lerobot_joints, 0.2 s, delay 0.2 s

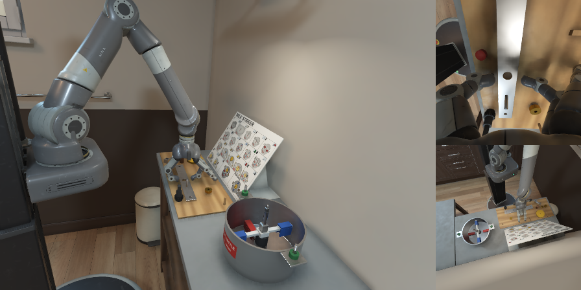R joints -29 31 -36 128 27 36 -25, 469 -24 20, -1 0 -100, 95 -32 0, 48, tips 0 -37 158, 30 124 157, 0 35 160, -30 125 157. Torso joints 778. Camera 24 -788 525, 58 73 -36, 80 -59 9
{"j1.pos": -28.8, "j2.pos": 31.1, "j3.pos": -35.7, "j4.pos": 128.4, "j5.pos": 26.5, "j6.pos": 35.7, "j7.pos": -25.1, "grip.pos": 32, "thumb_x.pos": 0.0, "thumb_y.pos": -37.1, "thumb_z.pos": 158.4, "index_x.pos": 30.3, "index_y.pos": 124.4, "index_z.pos": 157.0, "middle_x.pos": 0.0, "middle_y.pos": 34.7, "middle_z.pos": 160.3, "ring_x.pos": -30.3, "ring_y.pos": 124.5, "ring_z.pos": 156.9, "t1.pos": 777.9}

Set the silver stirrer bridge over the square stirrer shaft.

{"j1.pos": -27.6, "j2.pos": 31.9, "j3.pos": -34.3, "j4.pos": 128.6, "j5.pos": 28.3, "j6.pos": 34.1, "j7.pos": -26.0, "grip.pos": 32, "thumb_x.pos": 0.0, "thumb_y.pos": -37.2, "thumb_z.pos": 159.1, "index_x.pos": 30.3, "index_y.pos": 125.3, "index_z.pos": 156.9, "middle_x.pos": 0.0, "middle_y.pos": 34.8, "middle_z.pos": 159.7, "ring_x.pos": -30.3, "ring_y.pos": 124.4, "ring_z.pos": 156.5, "t1.pos": 777.9}
